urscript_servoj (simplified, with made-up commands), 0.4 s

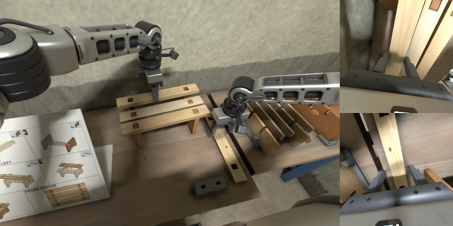R joints 76 62 -104 109 -106 67 51, 380 -281 51, -1 0 -100, 0 100 0, 68. L joints 92 -6 -107 48 -78 78 -32, 530 -44 159, 1 0 -100, -100 -9 -1, 43. Torso joints 465. Base. Head -12 50. Camera 115 -16 533, 63 -13 -77, -21 -98 0
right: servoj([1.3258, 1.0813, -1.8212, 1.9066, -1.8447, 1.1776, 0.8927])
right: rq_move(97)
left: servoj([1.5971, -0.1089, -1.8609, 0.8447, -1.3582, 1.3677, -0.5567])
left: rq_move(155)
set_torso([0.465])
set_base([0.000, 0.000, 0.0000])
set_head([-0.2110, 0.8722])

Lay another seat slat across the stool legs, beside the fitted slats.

right: servoj([1.3129, 1.0696, -1.8273, 1.9047, -1.8720, 1.1703, 0.9138])
left: servoj([1.5892, -0.1106, -1.8636, 0.8397, -1.3613, 1.3615, -0.5590])
left: rq_move(178)
set_base([0.000, 0.000, -0.0001])
